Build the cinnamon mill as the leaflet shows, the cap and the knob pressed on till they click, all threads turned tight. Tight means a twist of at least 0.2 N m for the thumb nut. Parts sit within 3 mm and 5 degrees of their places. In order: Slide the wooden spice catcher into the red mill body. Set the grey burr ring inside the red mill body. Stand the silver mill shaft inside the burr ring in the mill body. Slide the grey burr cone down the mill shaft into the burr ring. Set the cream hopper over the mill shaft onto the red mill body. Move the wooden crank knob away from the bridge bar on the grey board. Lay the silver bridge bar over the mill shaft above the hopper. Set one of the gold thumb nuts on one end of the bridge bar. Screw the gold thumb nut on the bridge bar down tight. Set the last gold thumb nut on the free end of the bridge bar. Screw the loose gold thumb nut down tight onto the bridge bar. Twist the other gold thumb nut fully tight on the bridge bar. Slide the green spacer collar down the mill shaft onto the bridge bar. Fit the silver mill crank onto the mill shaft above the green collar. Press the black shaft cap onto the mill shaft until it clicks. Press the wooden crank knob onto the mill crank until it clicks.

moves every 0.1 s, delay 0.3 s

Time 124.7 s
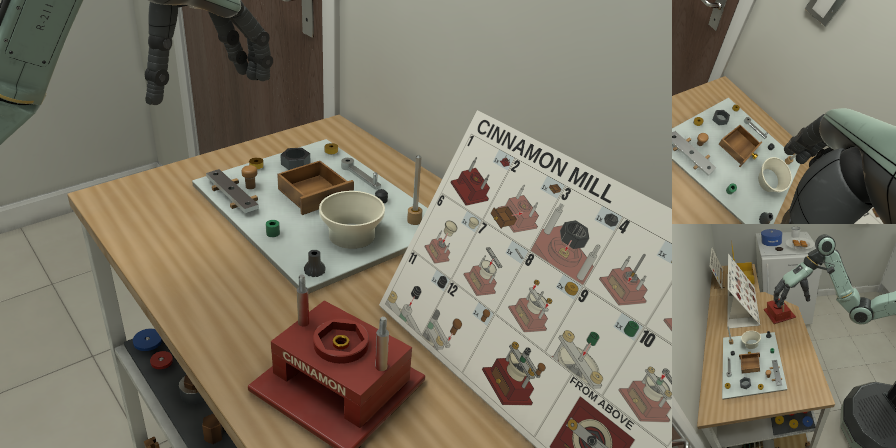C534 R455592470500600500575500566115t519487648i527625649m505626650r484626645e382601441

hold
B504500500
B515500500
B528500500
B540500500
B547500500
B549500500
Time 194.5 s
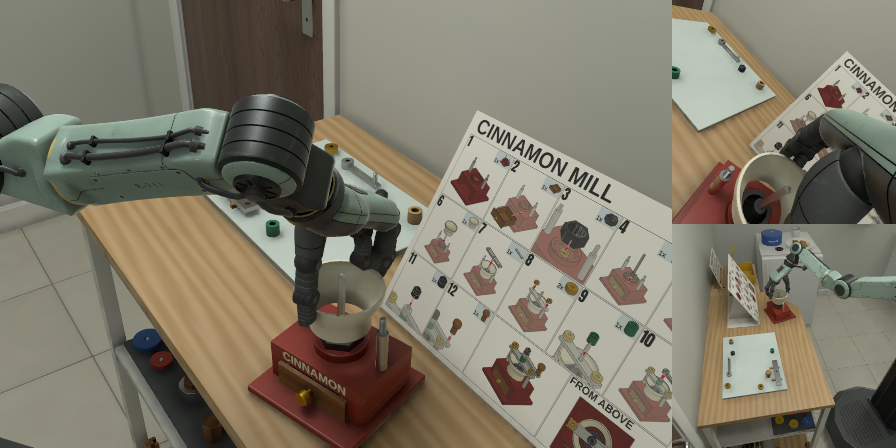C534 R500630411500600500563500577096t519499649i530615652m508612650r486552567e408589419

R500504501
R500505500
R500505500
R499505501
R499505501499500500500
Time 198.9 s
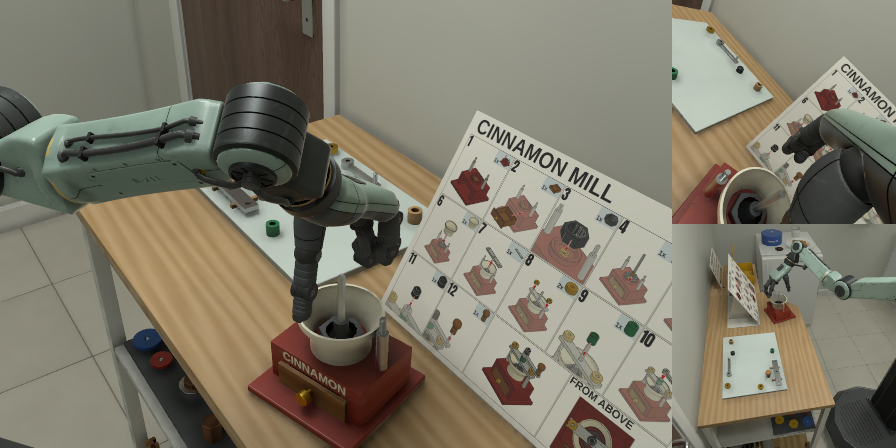C534 R500627412502600499563499577115t520489648i531624650m508624650r486549579e408589420

R500498500
hold
hold
R497501509t500505500i500497500m500496500
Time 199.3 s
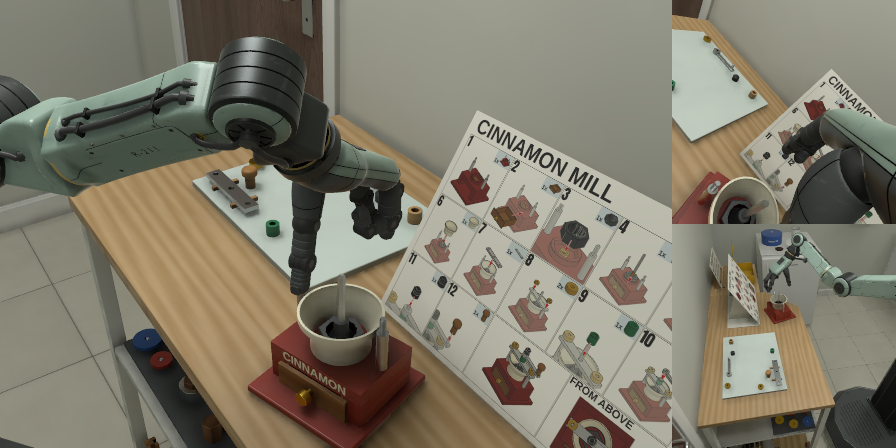C534 R500618412502600499564499577115t520489648i531624650m508624650r486549579e409587419

R494503519500499500500t500509500i500493500m500492500
R489506532t500511500i500491500m500490500
R487507541500499501500t500510500i500491500m500490500
R485508547500498501500t500510500i500491500m500490500
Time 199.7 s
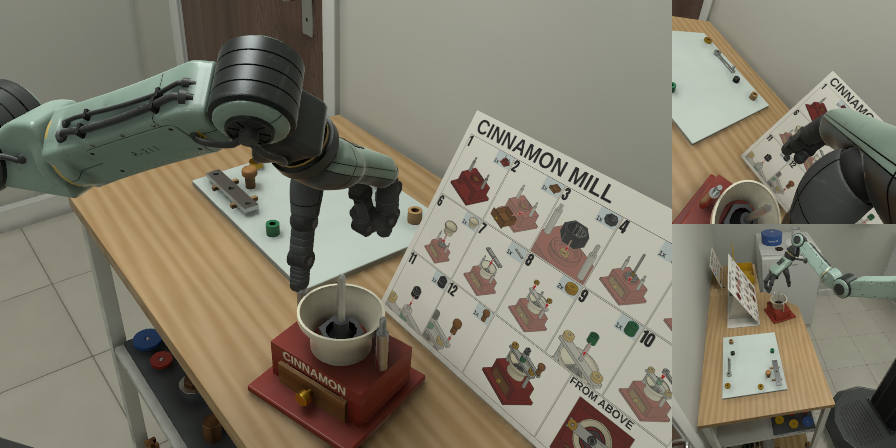C534 R499618414502600500563499577109t520493649i530621650m508621650r486549579e408588420

R484507549t500510500i500490500m500489500
R483508549501498500500t500511500i500490500m500489500
R484508548501498501500t500511500i500489500m500489500
R484508548500498501500t500511500i500489500m500490500
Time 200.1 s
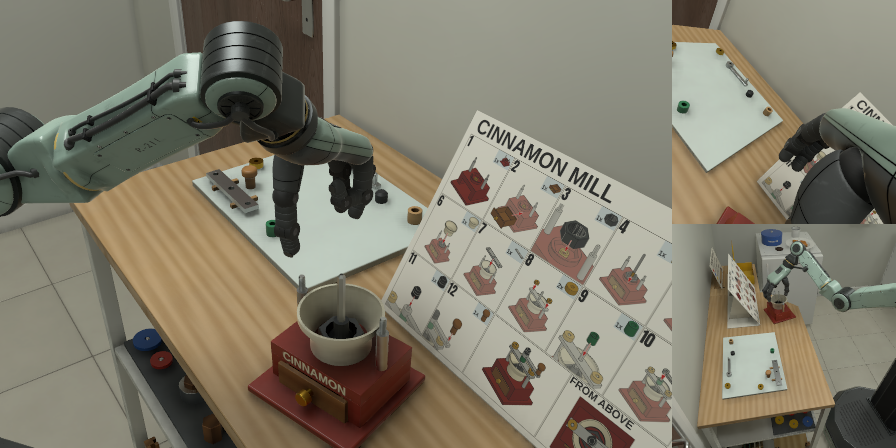C534 R492621433501600499562500579083t520506648i530608650m508608650r486549579e405600429

R484508548500498501500t500510500i500489500m500490500
R484508549501498501500t500509500i500490500m500490500
R484508549501498500500t500498500i500499500m500499500
R484508548501498500500t500504499i500497499m500498499r500500499
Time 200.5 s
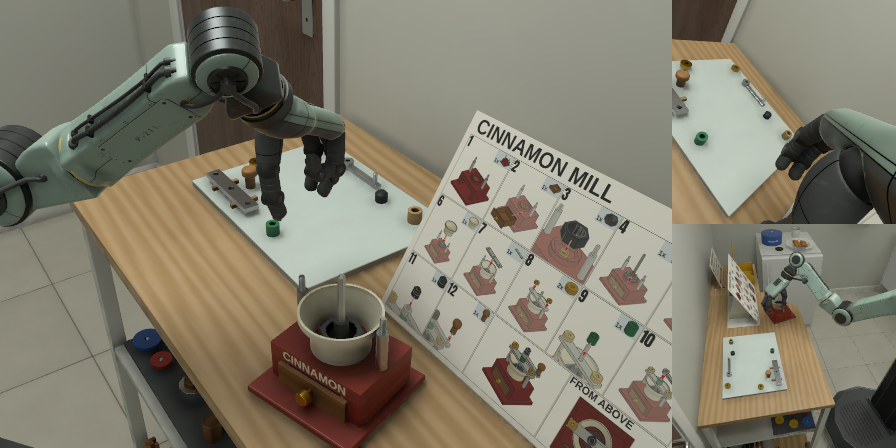C534 R485625454501600499560500580055t520520649i530594650m508594650r486549579e399611441

R484508548501498501500t499500500i500497500m500498500r500500501
R484508548500498501500t500503500i500495500m500496500r500500501
R484508549500498500500t500503501m500497501
R484508549501498500500t500503500i500499500m500499500r500500499
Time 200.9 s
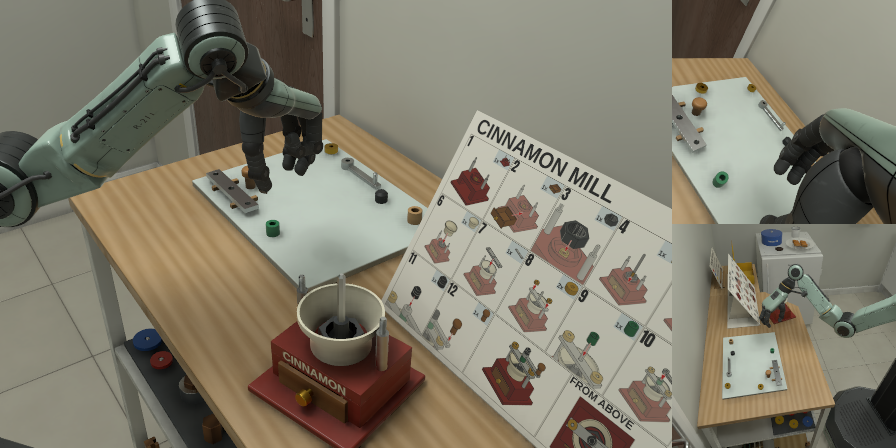C534 R477629476501600500557500582044t520525648i530588650m508588649r486549579e393619452

R484508548501498500500t501509498i500496499m500496499r500500497
R484507548t500501500i501500500m500499500r500499500
R484508548500498500500t500503500i500499500m500498500r500499500
R485508546t499497501i500502501m500501501r500500501
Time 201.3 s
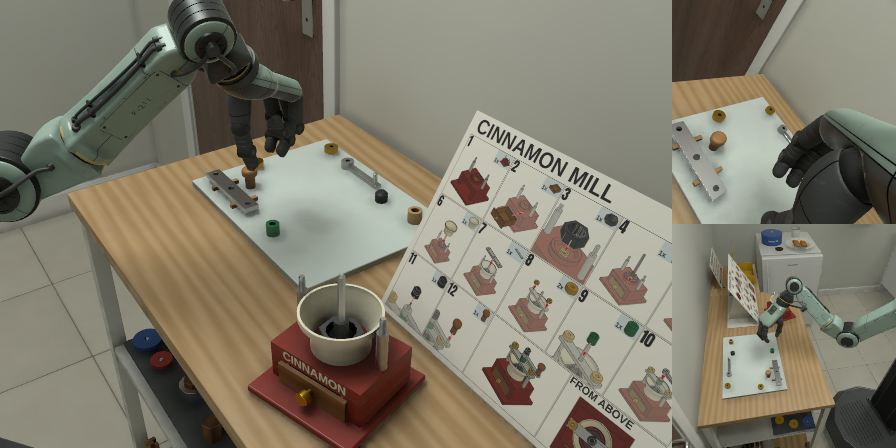C534 R470632498500600500555500584037t520528649i530584650m508584650r486549579e388624462

R486507542501498500500
R489505532
R493503520t500499500
R497501510
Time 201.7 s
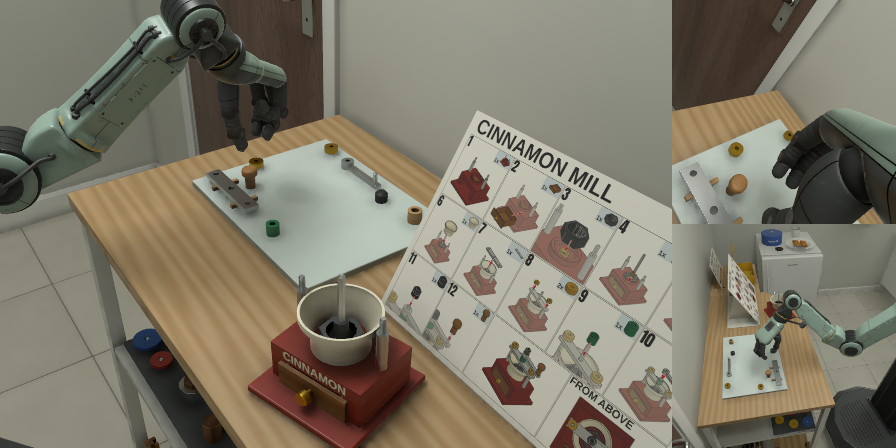C534 R462636519500600499553500585034t520530648i531584650m508583650r486548579e382627472

hold
hold
hold
R500506500
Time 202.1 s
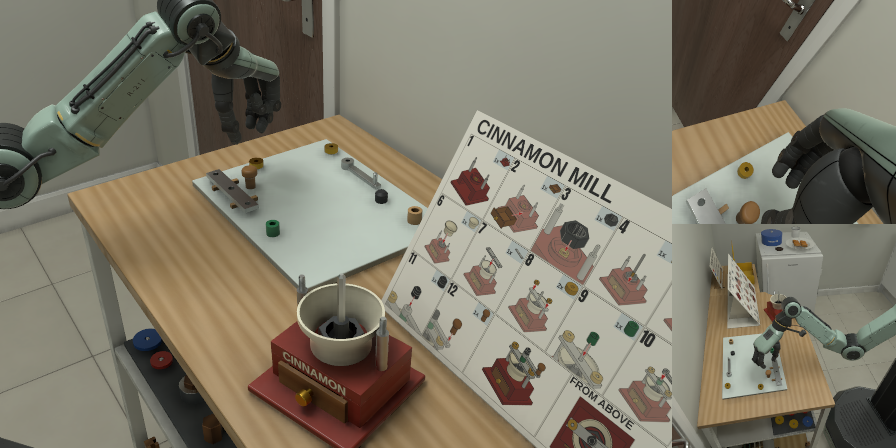C534 R460637527501600500552500585036t519529649i531584650m508583650r486548579e380627476

R500513500
R500522499
R500529499500500501500
R500531499
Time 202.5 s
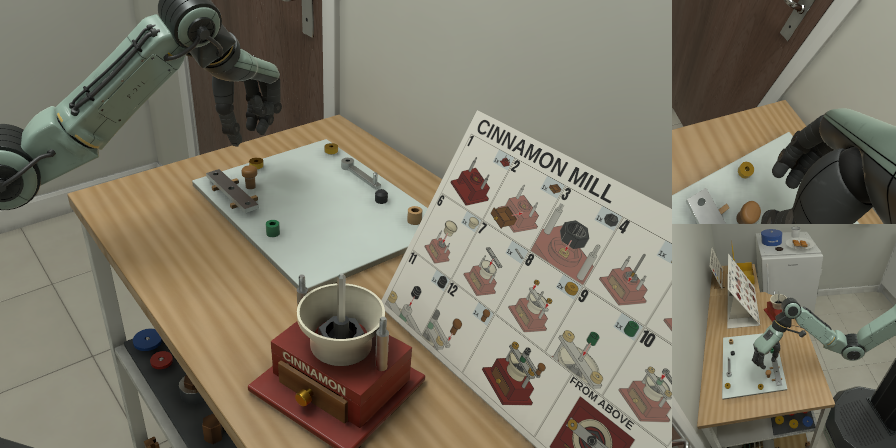C534 R460639527501600500552499585036t519529649i531584650m508583650r486548579e380628476

R500529500
R499522500
R499513500
R500506500
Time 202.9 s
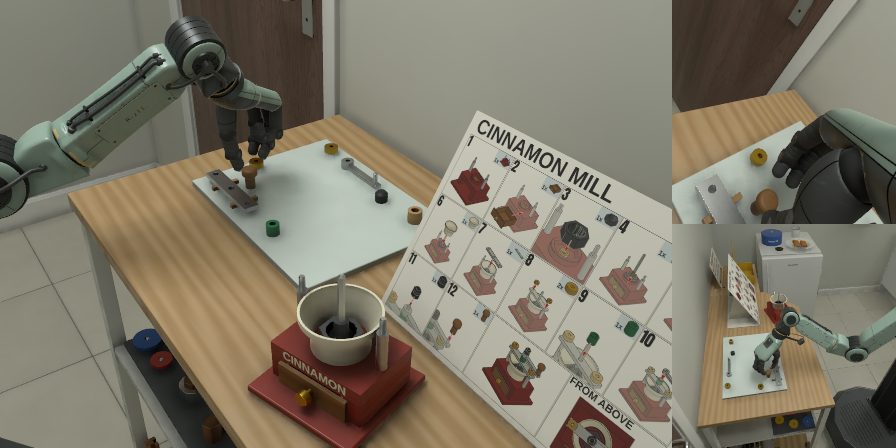C534 R460651527499600500552500585036t519529649i531584650m508583650r486548579e376631474

R500502500
hold
hold
Rt500502500i500497500m500498500
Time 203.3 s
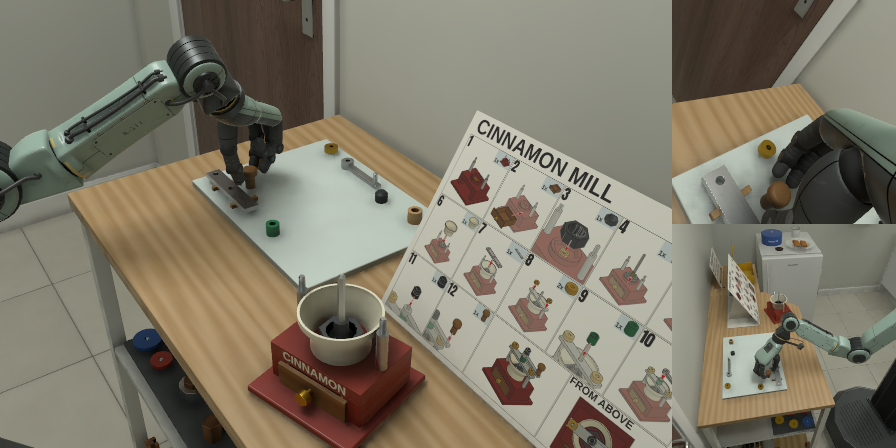C534 R460656527500600500552500585036t519529649i531584650m508583650r486548579e373632473

Rt500505500i500494500m500494500
Ri500494500
Rt500504500i500493500m500494500
Rt500504500i500493500m500494500
Rt500504500i500493499m500494499
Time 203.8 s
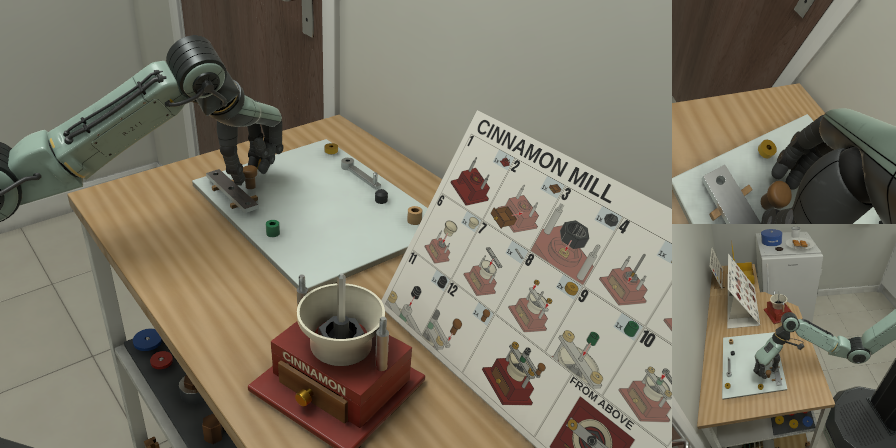C534 R460657527500600500552500585033t519530649i531582650m508582650r486548579e373632473

Rt500499500i500498499m500499499
Rt501506499i499497499m500498499
Rt501513496i499495498m500496498r500500497
Rt502517496i499493498m500494498r500500496
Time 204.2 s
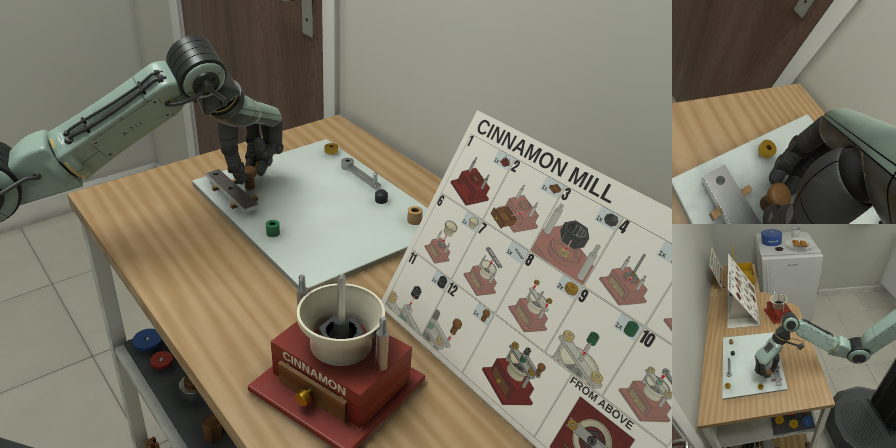C534 R460657527500600500552500585020t519534649i531573651m508574650r486548579e373632473

R501498500t501515496i499492498
R502491499i499491497m499492497r500500497
R506485498r500500497
R517489495t502514496i498491497r500500497
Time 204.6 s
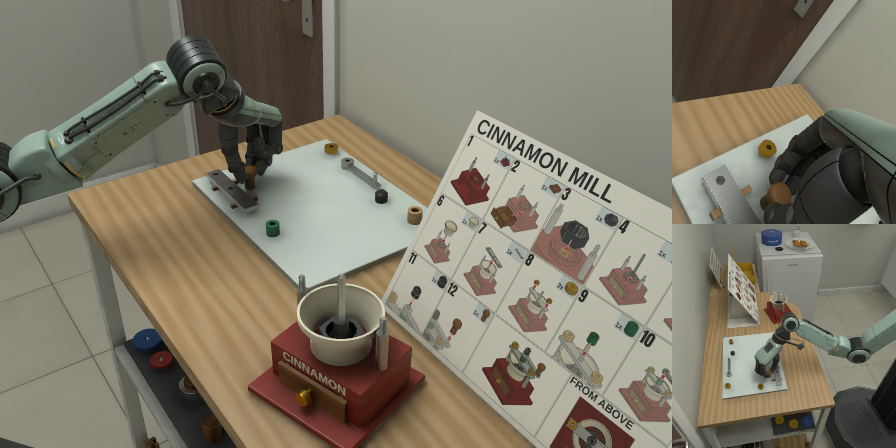C534 R460657527500600500552500585019t519536648i531573650m508574650r486548577e373632473

R528496491m500494498r500501497
R533500489
R531502490r500501497
R520506493
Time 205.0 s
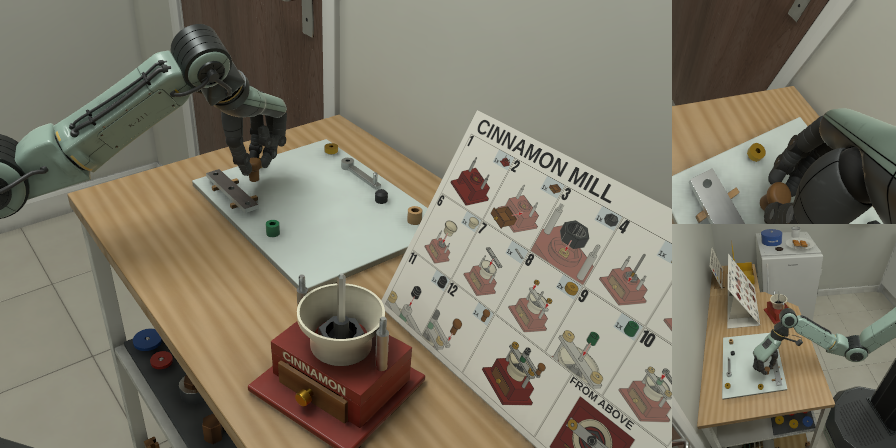C534 R463652526500600500552500585017t519536648i531573650m507573649r486548573e377630474

R508510498r500501498
R501508500
R500503500r500502499
hold
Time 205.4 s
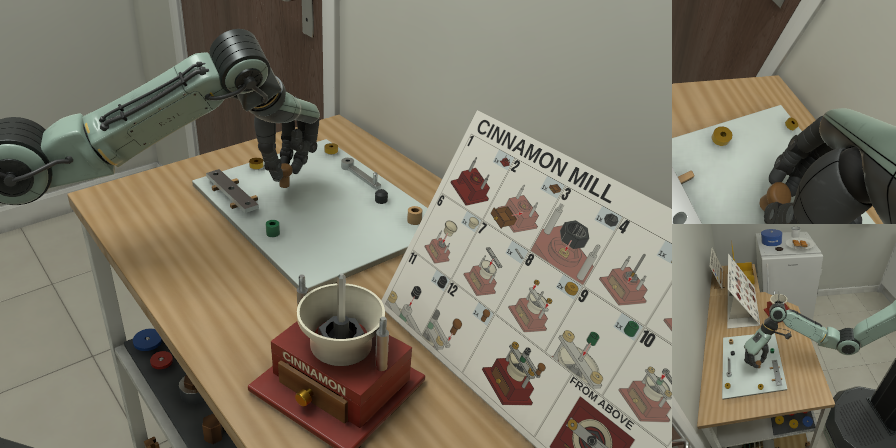C534 R476653522499600500552500585017t519536648i531573650m508573650r486550570e386624473

hold
hold
R499502500
R500504500
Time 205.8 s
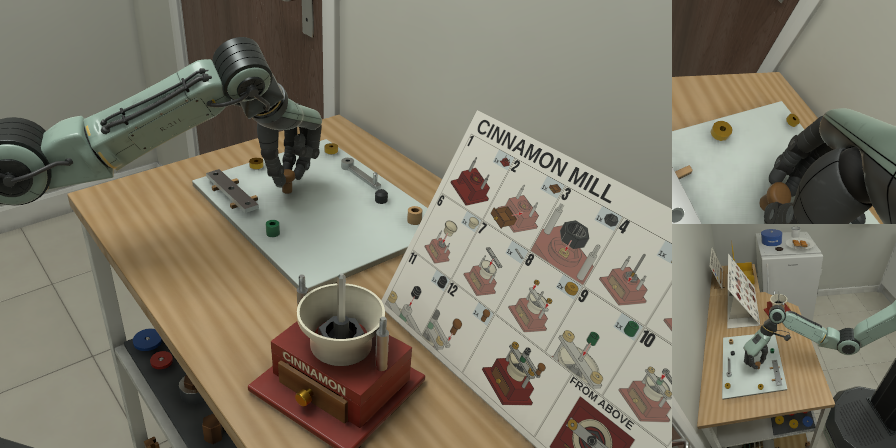C534 R477656521500600500552500585017t519536648i531573650m508573650r486552568e386624473

R500503500
hold
hold
Rt501508498i499496499m500497499
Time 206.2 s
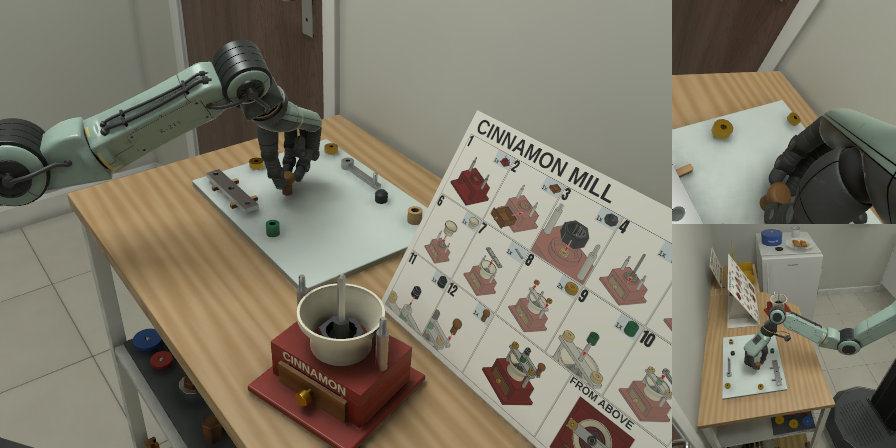C534 R477657521500600500552500585017t519536648i531573650m508573650r486552568e385624473

Rt500499500i500499500m500499500
Ri500501500m500501500
hold
Rt500500499i500501500m500502500
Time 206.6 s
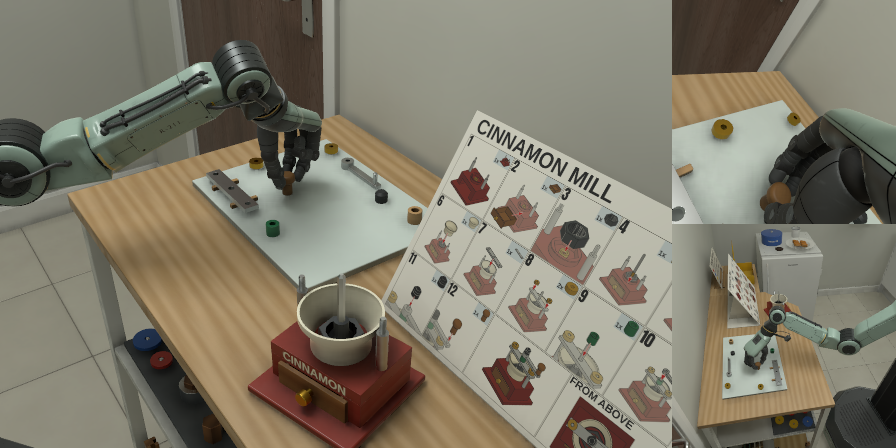C534 R477657521500600500552500585018t519536648i531573650m508573650r486552568e385624473

Rt500499500i500501500
Rt500495500i500506500m500506500r500500501
Rt500491500i499511499m500510500r500498505
Rm500510500r500497508
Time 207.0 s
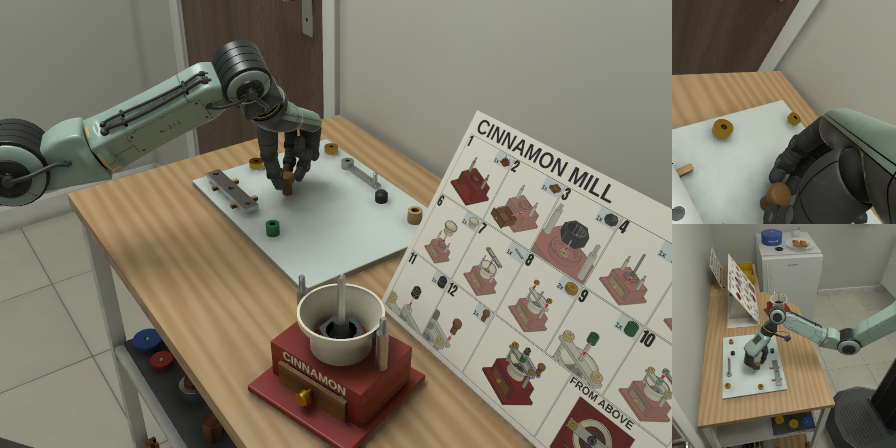C534 R477657521500600500552500585022t519534648i531575650m508575650r486552568e385624473

Rt500497500i500505500r500497508
Rr500499506
hold
Rr500500502
